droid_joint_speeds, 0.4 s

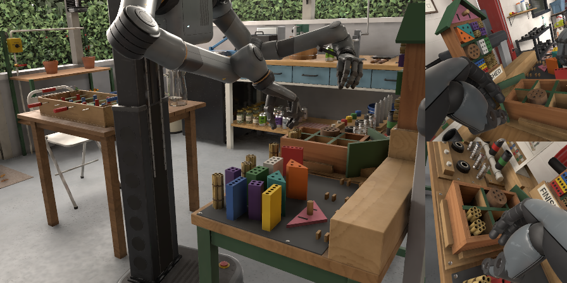R joints 30 66 -73 130 14 -47 57, 432 -96 136, 1 1 -100, 83 56 1, 32, tips 17 23 123, 26 71 125, 6 71 124, -13 40 66. L joints 18 33 0 89 93 -78 -44, 570 204 211, -7 -53 -85, -52 74 -42, 10, tips 17 -34 123, 25 -60 124, 6 -60 125, -14 -60 121. Torso joints 785. Base. Camera 702 -1224 441, -38 88 -29, 92 39 -3

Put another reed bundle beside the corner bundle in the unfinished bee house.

[0.01, 0.31, -0.14, -0.10, 0.26, 0.63, -0.56, 0.67, 0.000, 0.000, 0.000, 0.000, 0.000, 0.000, 0.000, 0.000, 0.000, 0.000, 0.000, 0.000, 0.01, 0.00, 0.00, -0.01, 0.00, 0.00, 0.00, 0.90, 0.000, 0.000, 0.000, 0.000, 0.000, 0.000, 0.000, 0.000, 0.000, 0.000, 0.000, 0.000, -0.002, 0.000, 0.000, 0.000]
